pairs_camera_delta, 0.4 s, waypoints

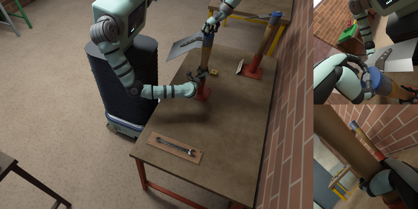R 258 -223 1208, -6 -78 63, 100 -6 1, 0, tips 13 39 102, 18 47 102, 4 38 103. L 255 -335 1001, 3 62 78, 90 -36 25, 5, tips 14 -27 90, 20 -51 92, 5 -37 53. Base. Camera 1657, -3 -62 -78

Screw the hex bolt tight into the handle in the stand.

R: position x=+0 y=+1 z=-1 rotation rx=+0.0 ry=+0.1 rz=+0.0 thumb thumb_x=-1 thumb_y=+9 thumb_z=-4 index index_x=+0 index_y=-4 index_z=-1 middle middle_x=-1 middle_y=-3 middle_z=-1 | L: position x=+0 y=-2 z=+1 rotation rx=-0.1 ry=-3.6 rz=-4.5 grip=-1 thumb thumb_x=+0 thumb_y=+1 thumb_z=+0 index index_x=+0 index_y=+0 index_z=+0 middle middle_x=+0 middle_y=+0 middle_z=+1 | base forward=+0 left=+0 turn_left=+0.0
